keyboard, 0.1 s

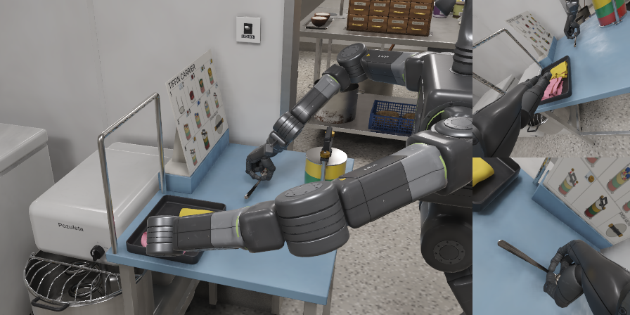R 78 794 1407, 12 99 3, -86 9 50, 0, tips 18 37 107, 20 51 108, 6 45 64, -10 43 56, -22 42 51. L -129 720 912, -2 98 21, 9 21 -97, 29, tips 56 -104 74, 27 -144 97, 4 -153 102, -18 -145 98, -40 -123 85. Base. Camera 1642, 0 45 89, 100 0 0

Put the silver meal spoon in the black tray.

R> a1 r4
